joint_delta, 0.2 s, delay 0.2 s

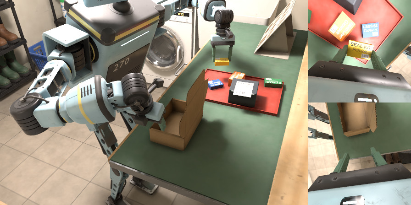R joints 107 62 -71 107 112 -90 -57, 451 -262 1037, -10 41 -91, 97 22 0, 65. L joints 108 99 -89 128 94 -72 -25, 346 414 946, 15 -21 -97, -81 -59 0, 67. Torso joints 434. Base. Camera 942 -813 1662, -53 61 -59, 78 63 -5

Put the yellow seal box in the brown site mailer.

L486350538583451439964490 B500500500
